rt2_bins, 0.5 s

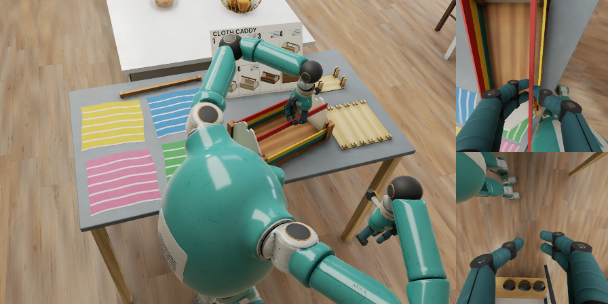R 259 -295 1124, 0 0 -100, 99 -11 0, 26, tips 0 -22 146, 12 21 146, -12 21 147. L 379 214 1066, -1 8 -100, 5 -100 -8, 0, tips 0 8 145, 12 -10 146, -12 -9 147. Base. Camera -376 -515 2090, 35 53 -77, 87 -50 5

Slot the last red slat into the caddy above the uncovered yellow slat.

0 128 128 128 128 128 128 202 128 128 128 128 128 128 128 128 128 145 109 94 129 129 130 255 128 128 128 128 128 128 128 128 128 128 128 128
